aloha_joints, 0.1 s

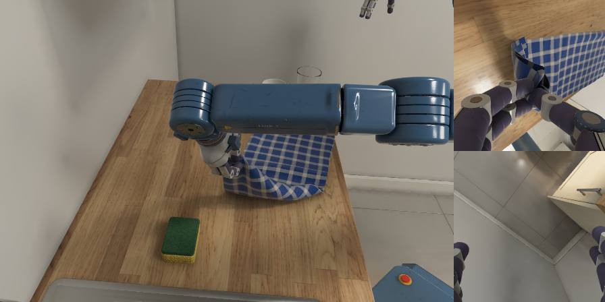R joints 112 4 4 3 -108 -91, 694 -256 227, -2 7 -100, 5 100 7, 126, tips 0 -75 146, 12 74 147, -12 74 147. L joints 152 66 46 -21 -96 77, 455 616 143, 19 -54 -82, 39 -73 56, 0, tips 0 9 146, 12 -4 147, -12 -4 146. Torso joints 706. Camera -14 1048 646, 60 -53 -60, -65 -76 2
[2.650, 1.158, 0.806, -0.369, -1.677, 1.342, 0.00, 0.000, 0.009, 0.146, 0.012, -0.004, 0.147, -0.012, -0.004, 0.146, 1.951, 0.075, 0.070, 0.047, -1.888, -1.582, 1.00, 0.000, -0.075, 0.146, 0.012, 0.074, 0.147, -0.012, 0.074, 0.147, 0.706]

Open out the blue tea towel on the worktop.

[2.592, 1.215, 0.774, -0.426, -1.620, 1.260, 0.00, 0.000, -0.001, 0.141, 0.012, 0.004, 0.143, -0.012, 0.003, 0.143, 1.995, 0.074, 0.161, 0.042, -1.842, -1.583, 1.00, 0.000, -0.075, 0.146, 0.012, 0.074, 0.147, -0.012, 0.074, 0.147, 0.706]
